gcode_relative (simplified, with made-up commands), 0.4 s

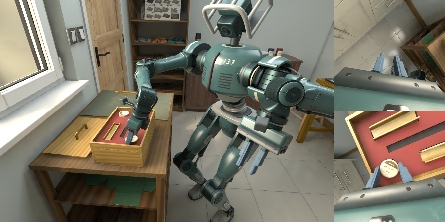R 543 -26 115, 23 -26 -94, -76 -65 0, 48. L 384 380 217, 34 1 -94, 1 -100 -1, 26. Base. Camera 761 559 578, -49 -73 -49, -84 55 1

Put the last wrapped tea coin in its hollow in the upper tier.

T1 G91 G1 X0.3 Y-0.1 Z1.0 A-0.3 B0.4 C0.0 S62.9
